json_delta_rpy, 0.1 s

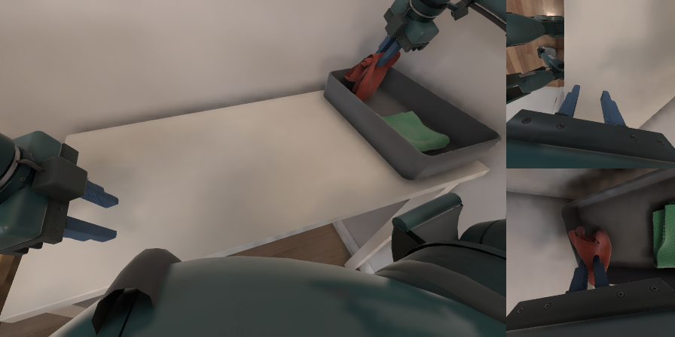R 514 -566 930, 39 -3 -92, -92 9 -39, 12. L 314 102 900, 11 -26 -96, 98 -13 15, 40. Base. Head -23 49. Camera 101 -30 1172, 60 -25 -76, -39 -92 0

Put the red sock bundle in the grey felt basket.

{"right": {"position": {"x": -8.8, "y": 0.8, "z": -13.3}, "grip": 0.06}}
